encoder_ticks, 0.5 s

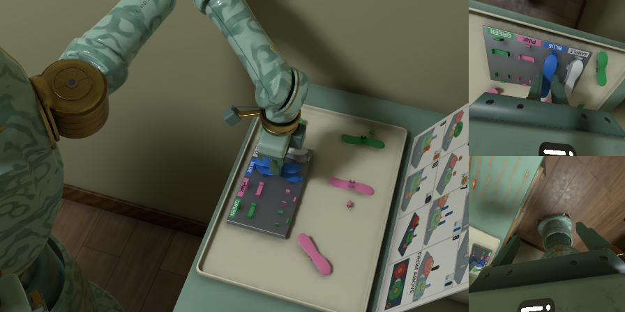R joints 137 9 -95 88 -94 112 -138, 448 17 277, 0 0 -100, 0 -100 0, 110. L joints 87 127 -88 125 117 -91 -112, 219 557 59, -2 3 -100, -68 73 3, 17. Torso joints 214. Base. Camera 881 111 1096, -54 29 -79, 48 88 0
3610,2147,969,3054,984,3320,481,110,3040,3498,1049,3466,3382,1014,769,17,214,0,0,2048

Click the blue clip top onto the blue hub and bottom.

3610,2147,969,3054,984,3320,481,110,2968,3449,1076,3490,3322,969,884,10,214,0,0,2048
